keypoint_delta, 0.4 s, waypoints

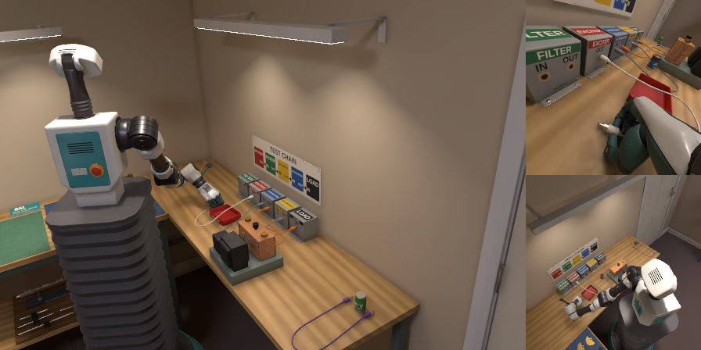R -284 1002 1867, 22 95 22, 69 0 -72, 1, tips 18 34 105, 19 58 106, 6 43 70, -10 40 62, -21 39 56. Base. Camera 997, -3 41 91, 100 6 0

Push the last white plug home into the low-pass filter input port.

R500484500502501496496501503t501506498i501493498m500500496r500501496l500501497 B500500500
